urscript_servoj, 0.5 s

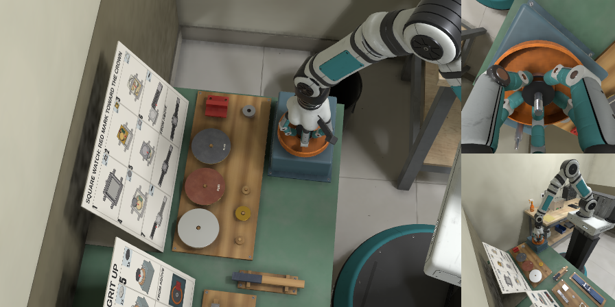R joints 12 37 118 0 25 -7, 504 -97 107, 0 0 -100, 100 -8 0, 38, tips 0 -25 147, 24 -8 146, 16 23 146, -16 22 147, -26 -8 147. Torso joints 830. Base. Camera 349 761 1778, 16 -40 -90, -94 -35 -1
servoj([0.2145, 0.6396, 2.0535, -0.0070, 0.4448, -0.1295])
rq_move(194)
set_thumb([0.000, -0.025, 0.147])
set_index([0.024, -0.008, 0.146])
set_middle([0.016, 0.023, 0.146])
set_ring([-0.016, 0.022, 0.147])
set_little([-0.026, -0.008, 0.147])
set_torso([0.830])
set_base([0.000, 0.000, 0.0000])

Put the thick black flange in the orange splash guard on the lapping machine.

servoj([0.2105, 0.5723, 2.0684, -0.0050, 0.4977, -0.1277])
rq_move(186)
set_thumb([0.000, -0.027, 0.146])
set_index([0.027, -0.008, 0.145])
set_middle([0.017, 0.026, 0.146])
set_ring([-0.018, 0.024, 0.146])
set_little([-0.029, -0.010, 0.146])
set_base([0.000, 0.000, -0.0001])
